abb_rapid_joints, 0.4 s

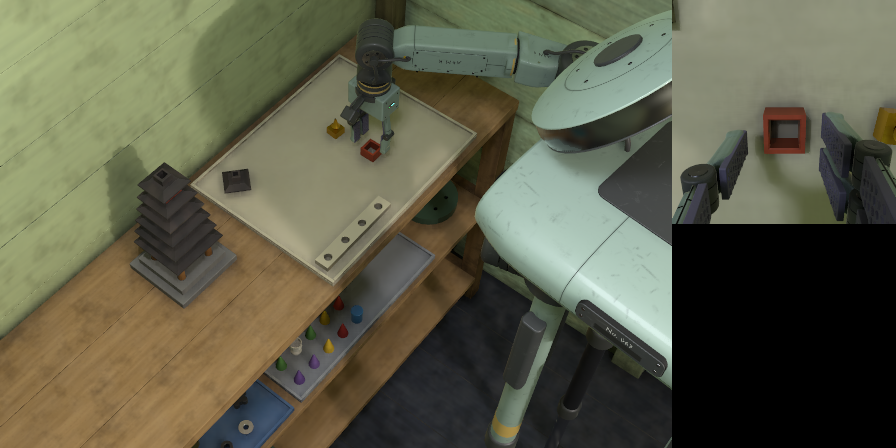R joints 72 91 -87 113 -88 92 -55, 666 -124 810, 0 0 -100, 99 10 0, 50. Torso joints 613. Base. Camera -179 793 2247, 42 -41 -81, -70 -71 -1
MoveAbsJ [72.1,91.2,-87.3,112.7,-87.9,92.1,-55.1], vmax, fine, tool0;
g_MoveTo 50.4;
Set_torso [613.2];
Set_base [0.0,0.0,0.0];

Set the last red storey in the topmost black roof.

MoveAbsJ [72.0,89.4,-90.2,112.7,-90.7,90.1,-55.1], vmax, fine, tool0;
g_MoveTo 28.4;
Set_base [0.0,-0.2,0.0];
